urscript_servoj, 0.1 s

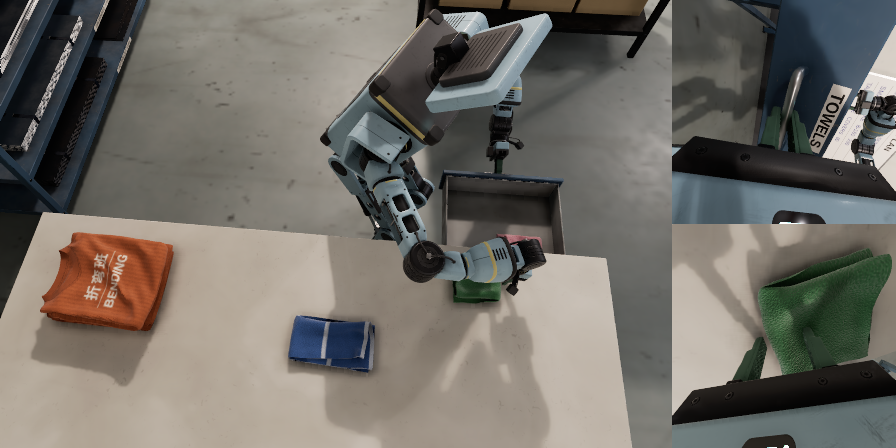R joints 106 41 -89 87 -94 95 -73, 520 -268 844, -20 -11 -97, -85 -47 23, 52. L joints 56 64 -94 104 44 25 84, 346 190 684, 46 -83 -33, 16 -29 94, 12. Torso joints 408. Base. Camera 480 -1023 2418, -28 36 -89, 83 56 -3
servoj([1.8426, 0.7094, -1.5601, 1.5133, -1.6383, 1.6653, -1.2670]) # right
rq_move(135) # right
servoj([0.9742, 1.1090, -1.6457, 1.8096, 0.7711, 0.4398, 1.4724]) # left
rq_move(228) # left
set_torso([0.408])
set_base([0.000, 0.000, 0.0000])

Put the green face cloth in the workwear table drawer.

servoj([1.8370, 0.7123, -1.5622, 1.5154, -1.6424, 1.6595, -1.2675]) # right
servoj([0.9746, 1.1090, -1.6462, 1.8099, 0.7719, 0.4394, 1.4745]) # left
rq_move(241) # left
